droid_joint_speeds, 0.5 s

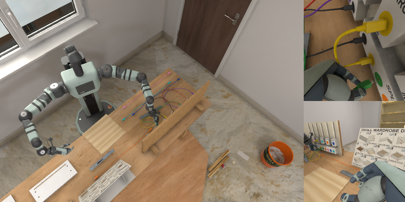R joints 103 66 71 79 39 -56 -62, 503 -275 201, -38 69 -62, 87 49 1, 15, tips 12 21 104, 13 59 105, 5 37 62, -8 34 55. L joints 74 62 104 78 65 23 58, 587 438 57, 76 -27 -60, 32 -64 70, 3, tips 13 -28 104, 13 -49 105, 6 -38 53, -8 -36 47. Torso joints 713. Base. Camera 1209 -30 1892, -41 26 -88, 46 89 5

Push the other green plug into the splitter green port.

[0.00, 0.00, 0.00, 0.00, 0.00, 0.00, 0.00, 0.82, 0.000, 0.000, 0.000, 0.000, 0.000, 0.000, 0.000, 0.000, 0.000, 0.000, 0.000, 0.000, 0.00, 0.00, 0.00, 0.00, -0.01, -0.01, 0.00, 0.99, 0.000, 0.000, 0.000, 0.000, 0.000, 0.000, 0.000, 0.000, 0.000, 0.000, 0.000, 0.000, 0.000, 0.000, 0.000, 0.000]
